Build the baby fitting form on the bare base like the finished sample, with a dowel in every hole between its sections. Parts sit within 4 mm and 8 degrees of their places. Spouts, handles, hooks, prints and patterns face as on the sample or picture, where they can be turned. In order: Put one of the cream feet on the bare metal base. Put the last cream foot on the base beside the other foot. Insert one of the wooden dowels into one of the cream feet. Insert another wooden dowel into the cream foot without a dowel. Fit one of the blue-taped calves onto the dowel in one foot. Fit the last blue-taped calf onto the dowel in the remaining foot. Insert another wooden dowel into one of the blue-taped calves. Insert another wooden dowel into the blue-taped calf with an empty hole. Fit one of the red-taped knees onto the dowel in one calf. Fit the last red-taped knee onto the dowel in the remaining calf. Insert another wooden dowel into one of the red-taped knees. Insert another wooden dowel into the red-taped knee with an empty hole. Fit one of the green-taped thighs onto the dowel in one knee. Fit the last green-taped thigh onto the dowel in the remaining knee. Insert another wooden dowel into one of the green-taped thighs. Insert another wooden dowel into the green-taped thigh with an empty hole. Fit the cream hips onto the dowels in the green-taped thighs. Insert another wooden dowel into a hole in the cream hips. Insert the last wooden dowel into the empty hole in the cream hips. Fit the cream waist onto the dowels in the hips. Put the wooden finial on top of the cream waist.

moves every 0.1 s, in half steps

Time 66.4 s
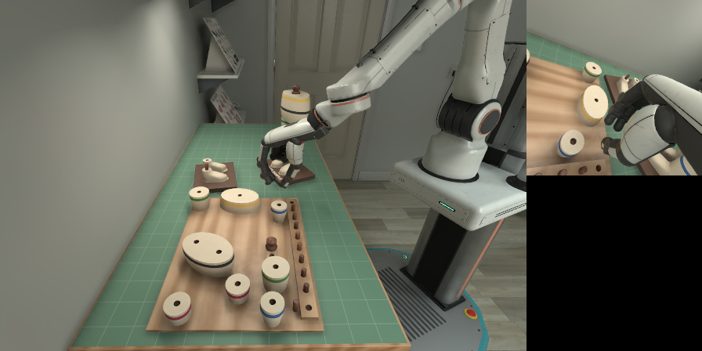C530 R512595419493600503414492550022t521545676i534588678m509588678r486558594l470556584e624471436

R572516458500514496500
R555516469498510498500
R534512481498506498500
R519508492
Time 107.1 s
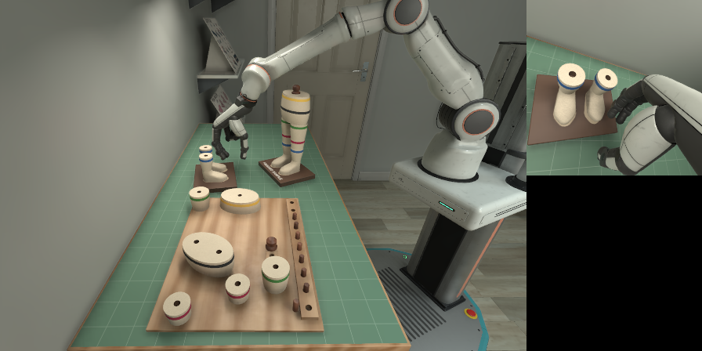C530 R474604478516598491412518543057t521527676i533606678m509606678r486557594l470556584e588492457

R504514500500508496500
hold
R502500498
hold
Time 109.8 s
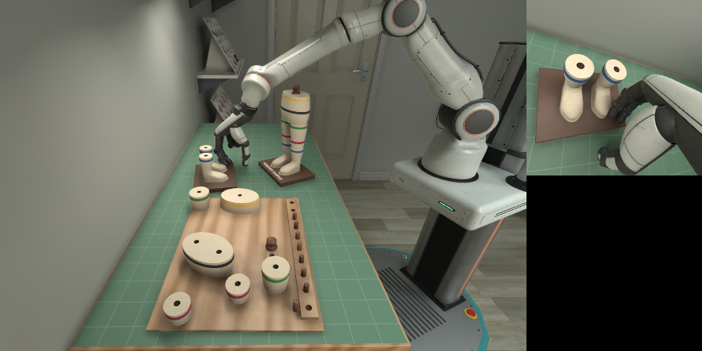C530 R476608475518598491414520546058t521527676i534607678m509606678r486557594l470556584e587492455

R503496492i500498500
R503498490
R503498492
Ri501500500
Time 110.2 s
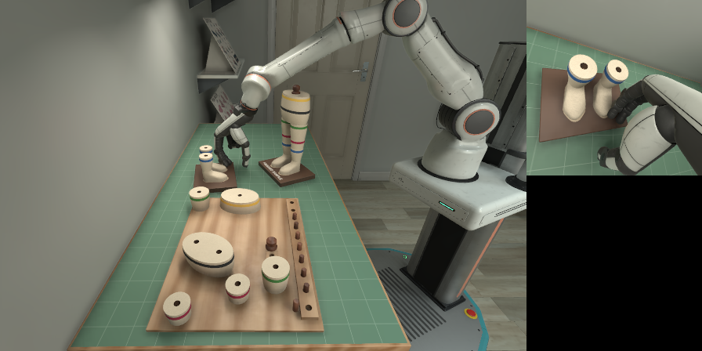C530 R476609474518598491414520546057t521527676i533605678m509606678r486557594l470556584e587492455

hold
R502496498
Ri501501500
hold
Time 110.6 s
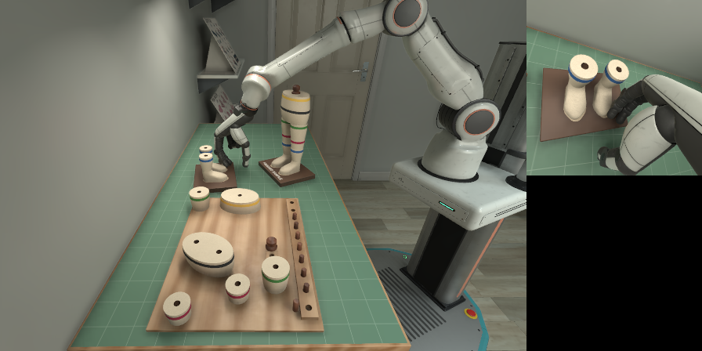C530 R476608474518598491414520546057t521527676i534605678m509606678r486557594l470556584e587492455

hold
R502494502i500502500
R504490504
R505478507i500502500
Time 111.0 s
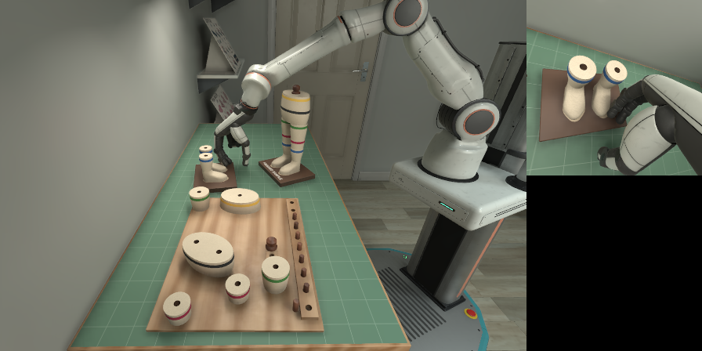C530 R476607474518598490414520546058t521527676i534606678m509606678r486557594l470556584e588492455

R507468507
R506462505i499500500
R504464500i500499500
R502474500
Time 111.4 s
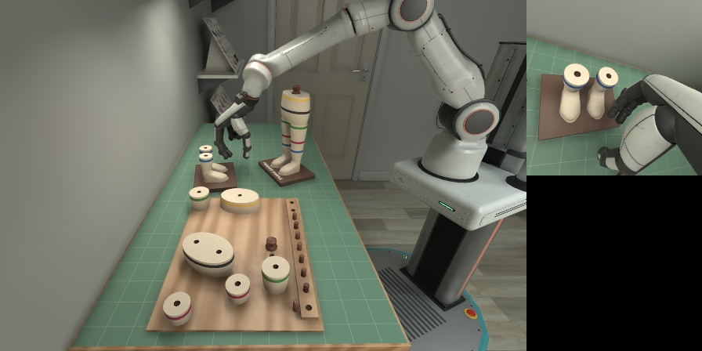C530 R477600475517598491413520546058t521527676i534606678m509606678r486557594l470556584e590489455

hold
hold
hold
R503494494504500502500
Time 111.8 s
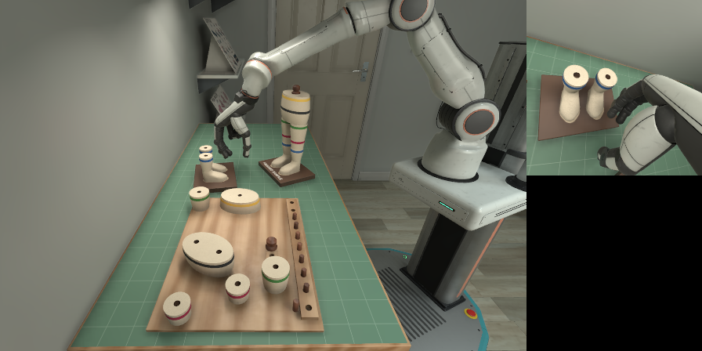C530 R477599475517598491413520546057t521527676i534606678m509606678r486557594l470556584e591489455

R503488488510500505500
R504484480517502510500
R504488474523502512500
R505500468527500514500
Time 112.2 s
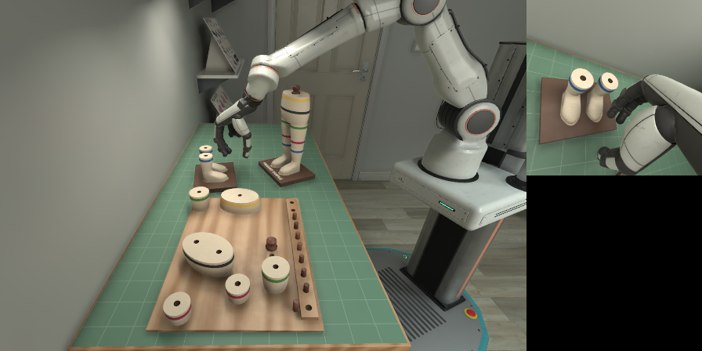C530 R477597472510599504413507549057t521527676i534606678m509606678r486557594l470556584e594486451

R505512466529500515500
R505526466529498515500
R505534466527498512500
R505534468527498512500
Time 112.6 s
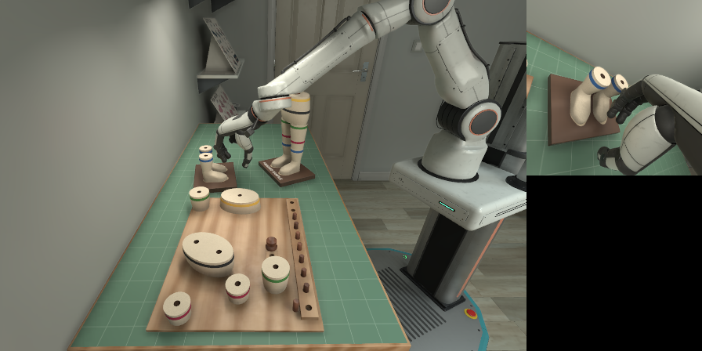C530 R477603466500597525413488548057t521527676i534606678m509606678r486557594l470556584e594486443

R505530472525496512500
R504520478519496510500
R501512486512498505500
hold
